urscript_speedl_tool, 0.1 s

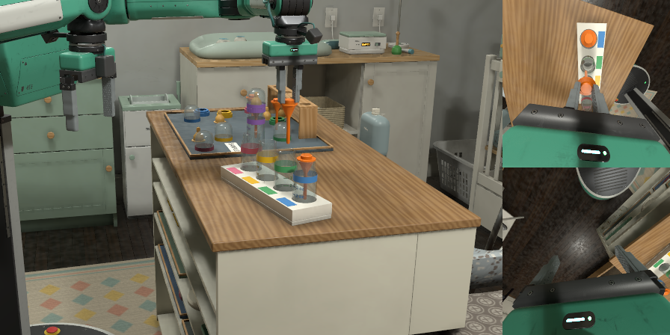R -289 289 1220, 0 100 0, 35 0 94, 110. L 86 300 1478, 0 100 1, -95 0 -32, 23. Base. Camera 1385, 0 30 95, 100 -1 0

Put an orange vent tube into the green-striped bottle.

speedl(in_tool([0.000, 0.000, 0.000, 0.00, 0.00, 0.00]), a=5) # right
rq_move(0) # right
speedl(in_tool([0.004, -0.002, -0.006, 0.00, 0.00, 0.00]), a=5) # left
rq_move(208) # left
set_base([0.000, 0.000, 0.00])
